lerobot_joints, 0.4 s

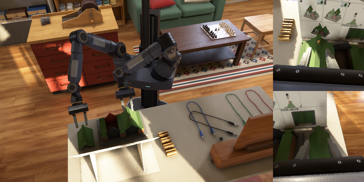R joints 17 42 7 87 52 17 82, 670 -222 110, 67 40 -62, 51 -86 0, 46. L joints -23 46 22 99 93 -71 118, 536 28 165, 64 34 -69, 47 -88 0, 36. Torso joints 484. Base. Camera 1318 341 1148, -68 -22 -70, -27 96 -4
{"right_j1.pos": 16.7, "right_j2.pos": 42.4, "right_j3.pos": 7.2, "right_j4.pos": 87.2, "right_j5.pos": 52.4, "right_j6.pos": 16.8, "right_j7.pos": 81.7, "right_grip.pos": 42, "left_j1.pos": -22.5, "left_j2.pos": 46.3, "left_j3.pos": 22.0, "left_j4.pos": 98.9, "left_j5.pos": 92.7, "left_j6.pos": -71.2, "left_j7.pos": 117.5, "left_grip.pos": 33, "t1.pos": 484.4, "forward.pos": 0.0, "left.pos": 0.0, "turn_left.pos": 0.0}

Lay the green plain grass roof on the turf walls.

{"right_j1.pos": 18.0, "right_j2.pos": 49.6, "right_j3.pos": 10.0, "right_j4.pos": 82.7, "right_j5.pos": 53.5, "right_j6.pos": 14.0, "right_j7.pos": 78.4, "right_grip.pos": 42, "left_j1.pos": -24.7, "left_j2.pos": 40.4, "left_j3.pos": 24.8, "left_j4.pos": 96.5, "left_j5.pos": 99.0, "left_j6.pos": -75.8, "left_j7.pos": 110.4, "left_grip.pos": 33, "t1.pos": 484.4, "forward.pos": 0.0, "left.pos": -0.1, "turn_left.pos": 0.0}
